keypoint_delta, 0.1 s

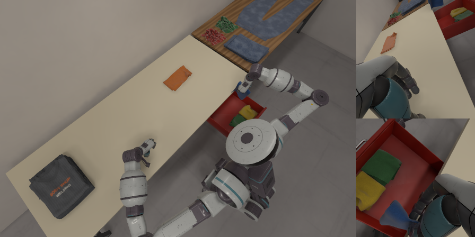R 577 1242 874, 31 81 50, -61 57 -55, 7, tips 22 43 153, 30 70 154, 6 70 154. L -168 1243 337, 0 100 0, -43 0 -90, 44, tips 21 -26 153, 30 -90 154, 6 -90 154. Base. Camera 2178, 2 90 43, 100 -2 0

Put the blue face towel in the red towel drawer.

R512506500497501500505494507t501513496i500494498m500497499 L500500500498500496502500504t500500500i500500500m500500500 B500500500
